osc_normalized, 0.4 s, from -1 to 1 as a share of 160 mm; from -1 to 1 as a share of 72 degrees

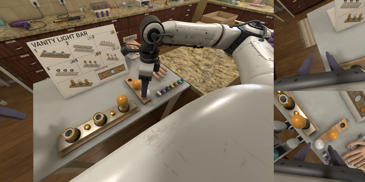R 375 -241 960, -1 0 -100, 72 -70 -1, 77. L 500 279 990, 33 7 -94, -17 -98 -14, 57. Base. Head -32 52. Camera 134 -40 1332, 53 -33 -78, -53 -85 0

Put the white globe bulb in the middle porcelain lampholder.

[-0.005, -0.003, -0.232, -0.004, -0.005, -0.007, -0.20, 0.000, 0.000, 0.000, 0.000, 0.000, 0.000, 0.10, 0.000, 0.000, 0.000, 0.000, 0.000]
